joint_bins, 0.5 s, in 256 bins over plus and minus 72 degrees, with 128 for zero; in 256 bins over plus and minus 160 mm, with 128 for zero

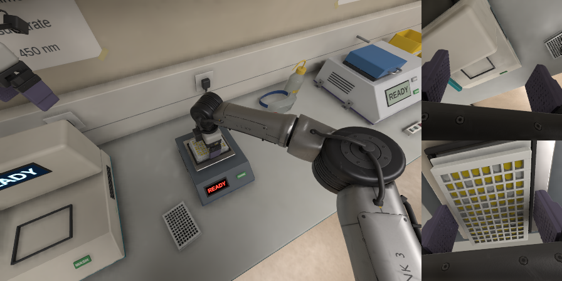R joints 94 -2 -103 73 -82 78 -56, 529 111 115, 1 0 -100, -76 -65 0, 94. L joints 0 117 16 108 120 -96 23, 378 463 380, 0 0 -100, 0 -100 0, 94. Torso joints 353. Base. Camera 228 19 609, 53 15 -84, 27 -96 0

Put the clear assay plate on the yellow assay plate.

133 129 131 133 131 131 137 255 128 128 128 128 128 128 128 255 128 128 128 128
